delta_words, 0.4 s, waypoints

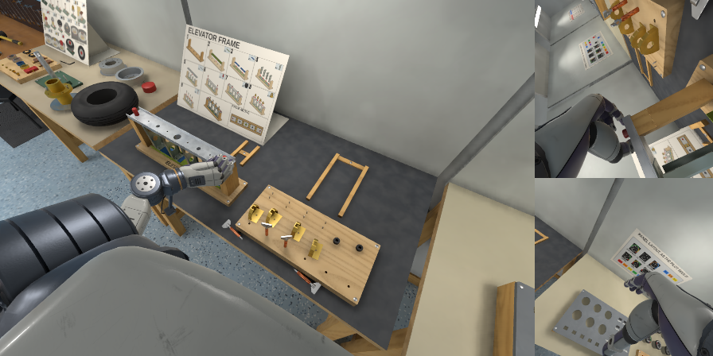R 580 142 -54, 0 100 0, 56 0 83, 96, tips 15 -12 123, 21 106 124, 4 106 125, -13 107 122, -28 104 102. L -132 523 476, 33 19 92, -94 1 33, 16, tips 15 -25 124, 15 -69 125, 6 -44 71, -10 -42 64, -22 -40 58. Base. Camera 698, 0 79 62, 100 0 0

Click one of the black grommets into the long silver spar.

R right 0 L right 11 up 25 near 7 tipnear 4 ccw 3 tipleft 1 close 1t500499500i500500500m500500503r500501501l501500501 B500500500
